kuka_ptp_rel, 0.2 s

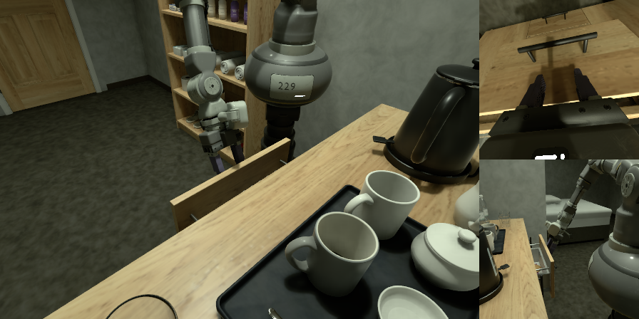R joints 55 70 27 101 4 11 -94, 488 -181 166, 31 32 -90, -71 71 0, 57. Torso joints 154. Camera 1004 -140 602, -79 -3 -61, -5 100 1

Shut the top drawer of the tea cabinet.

PTP_REL {A1 -6.15, A2 0.42, A3 -0.60, A4 -2.85, A5 1.58, A6 -0.28, A7 3.63}
GRIP(57.0)
